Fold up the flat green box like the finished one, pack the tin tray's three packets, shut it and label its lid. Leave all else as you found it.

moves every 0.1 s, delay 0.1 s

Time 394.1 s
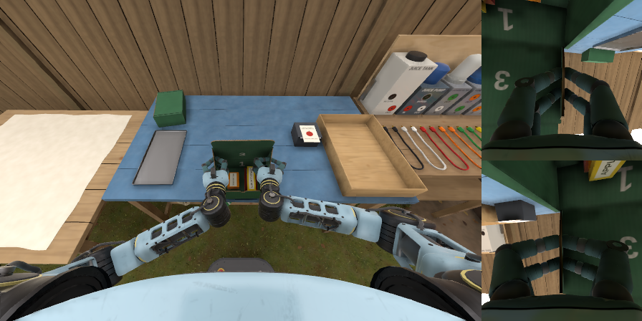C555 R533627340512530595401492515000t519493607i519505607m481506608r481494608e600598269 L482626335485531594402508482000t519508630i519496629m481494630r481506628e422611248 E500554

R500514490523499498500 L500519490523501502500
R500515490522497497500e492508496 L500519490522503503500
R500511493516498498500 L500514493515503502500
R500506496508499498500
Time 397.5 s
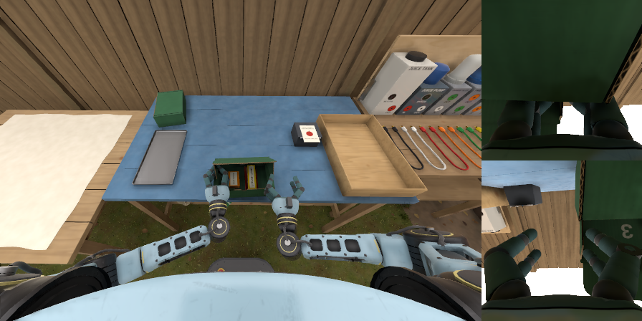C554 R547630321504507600400497504068t519458627i519542627m481543628r481458628e610596258 L482632332488501599401511488000t519507630i519495629m481494630r481506628e422612245 E500554

R528483519488487487500
R516480527488487487500
R508478532488487487500
R505477533488487487500
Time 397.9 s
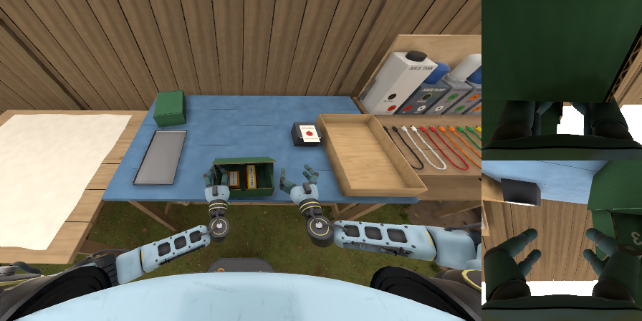C554 R556625329490521597402512487068t519458627i519542627m481543628r481458628e624578255 L482631332488501599401511488000t519507630i519495629m481494630r481506628e422612245 E500554

R503476531488487487500
R501476528488486487500
R497475521488486487500
R492474514488486488500
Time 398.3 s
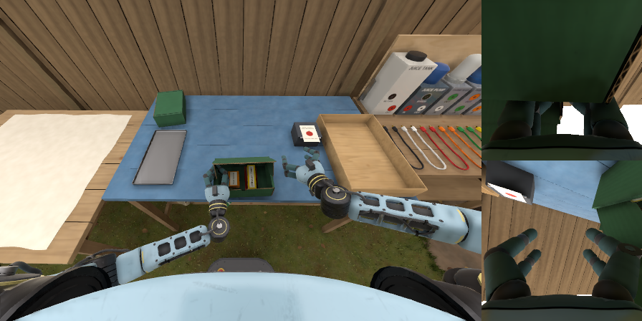C554 R556618340480538590408525469068t519458627i519542627m481543628r481458628e628568256 L482631332488501599401511488000t519507630i519495629m481494630r481506628e422612245 E500554

R489474510488487488500
R488474508487487487500
R488475507487487487500
R487475507487486487500
